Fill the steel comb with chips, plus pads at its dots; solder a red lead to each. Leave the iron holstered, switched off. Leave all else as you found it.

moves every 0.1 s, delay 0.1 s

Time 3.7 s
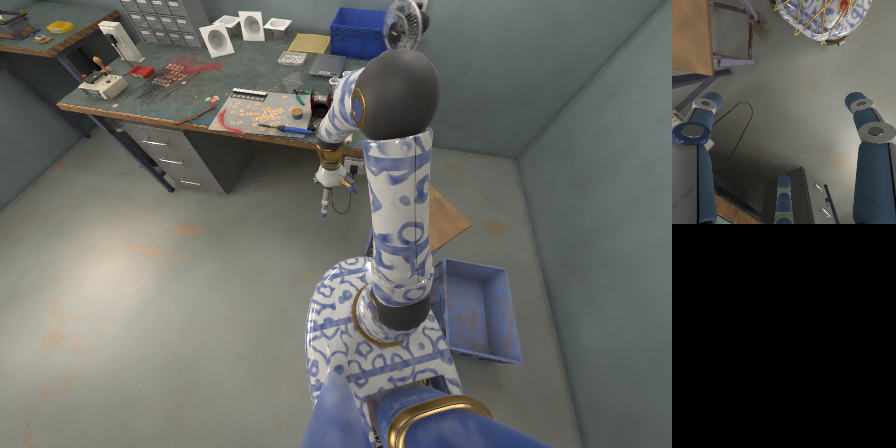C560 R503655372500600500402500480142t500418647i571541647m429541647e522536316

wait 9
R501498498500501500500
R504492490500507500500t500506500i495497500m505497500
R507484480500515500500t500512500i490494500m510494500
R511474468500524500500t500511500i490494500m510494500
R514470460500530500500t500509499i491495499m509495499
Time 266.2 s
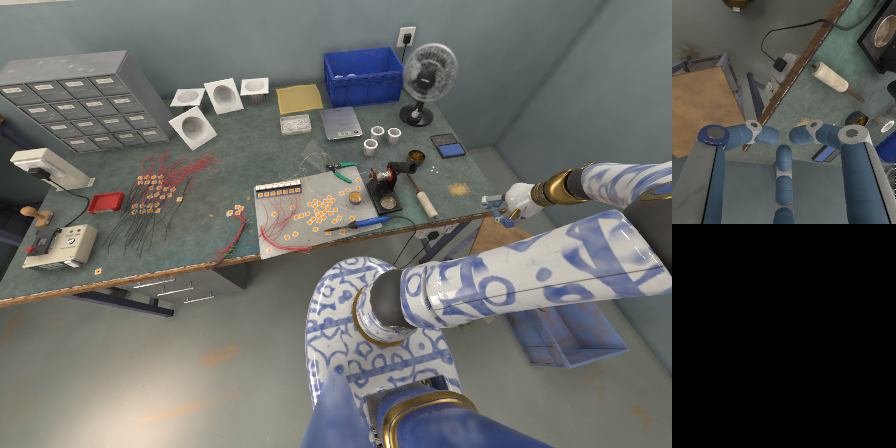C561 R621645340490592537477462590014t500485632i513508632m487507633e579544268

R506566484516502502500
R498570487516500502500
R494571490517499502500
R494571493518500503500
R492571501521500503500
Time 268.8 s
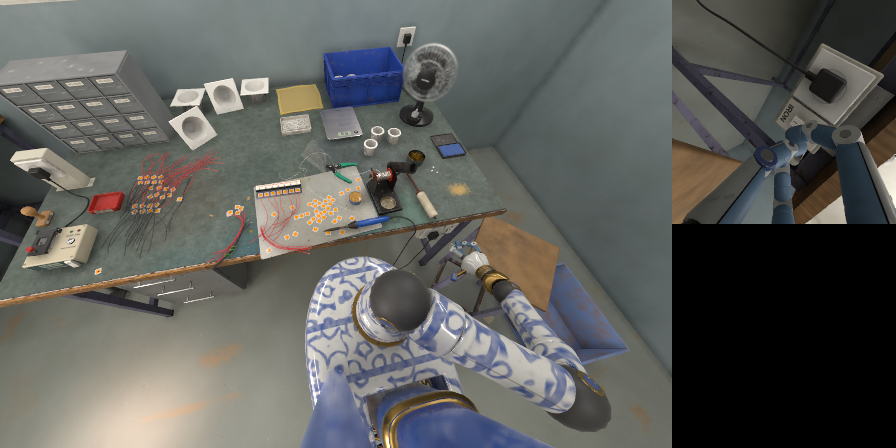C561 R621709338483550585490414549015t500518638i513505628m487504628e604626230

Rt500493502i503503497m497503494
Ri501501498m498501497
R499501503
R498505516
R497508529
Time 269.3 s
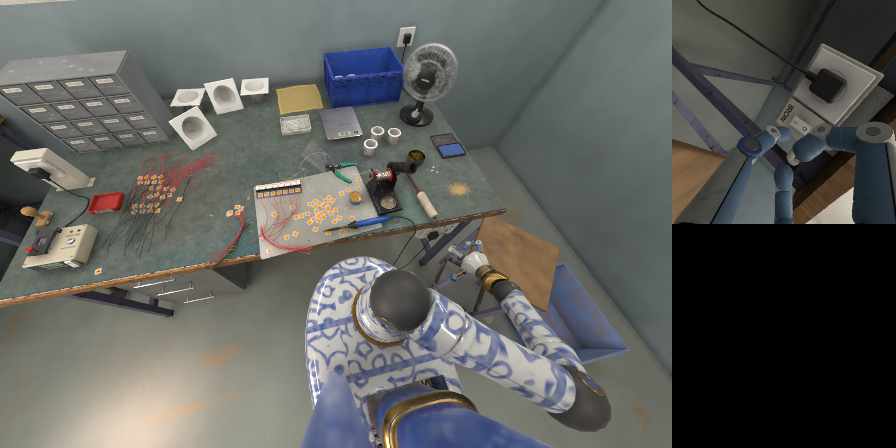C561 R620709339483550585490414549010t500500646i516509609m483509608e604626230

R496506528
R497502520500500499500
R497500513
R498500510
R498500508
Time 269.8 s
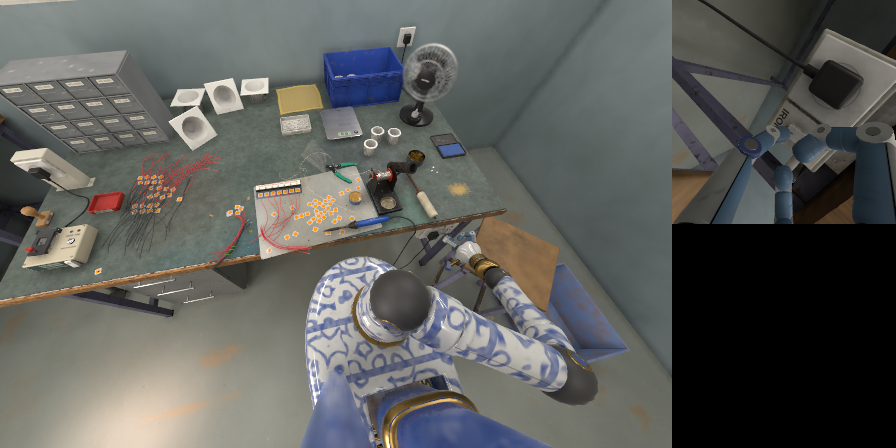C561 R619712350483550585489414549010t500500646i516509609m483509608e607629239

R499499506
R499499504
R499500501t500501500
R501500494
R502500487
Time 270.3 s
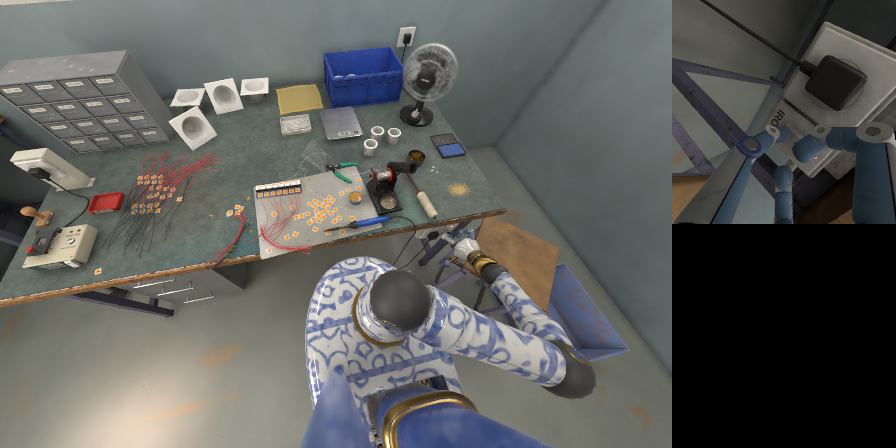C561 R619712353483550585489414549010t500499647i516509609m483509608e607630240

R504497480
R505494476
R506492474
R505492476
R503495484
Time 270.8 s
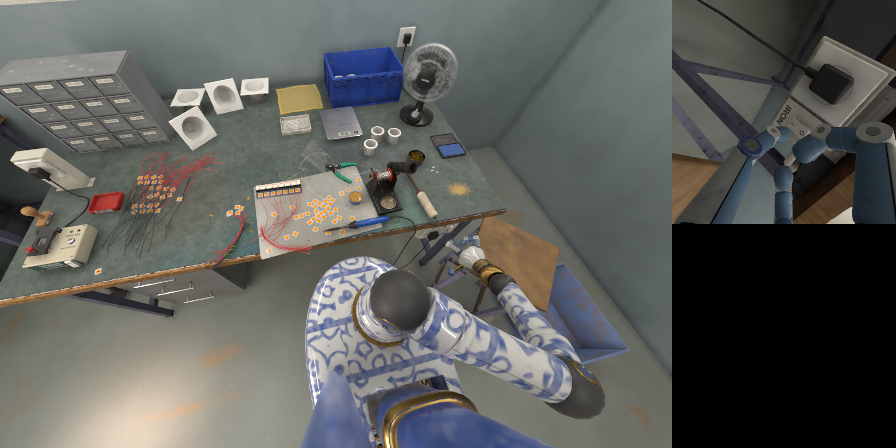C561 R620710343483550585489414549010t500500647i516509609m483509608e605627233

hold
hold
hold
hold
R505493495
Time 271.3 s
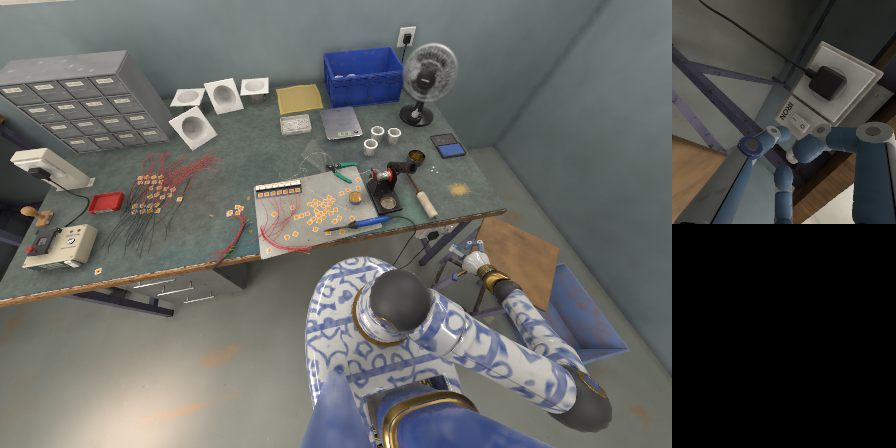C561 R621709338483550585490414549010t500500647i516509609m483509608e604625230

R511484490
R517475484
R520471480
R518474481
R514480486
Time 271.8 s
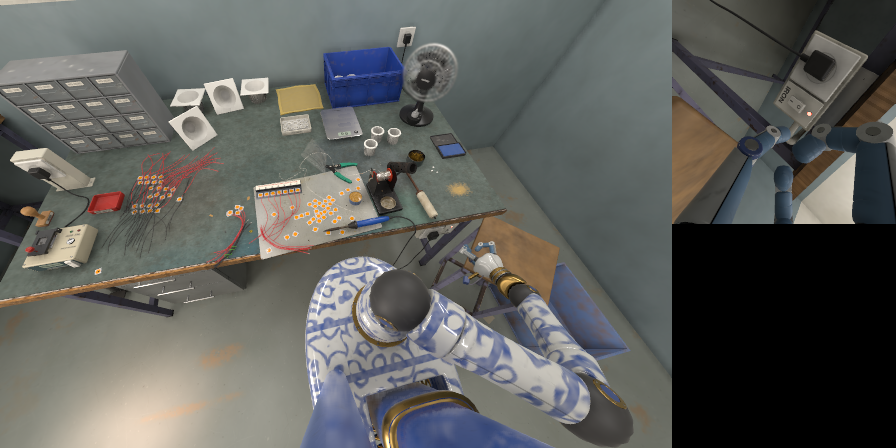C561 R626701333483550585490414549010t500500647i516509609m483509608e603618227

R508489493
hold
hold
hold
Rt500496502i501501504m500501505
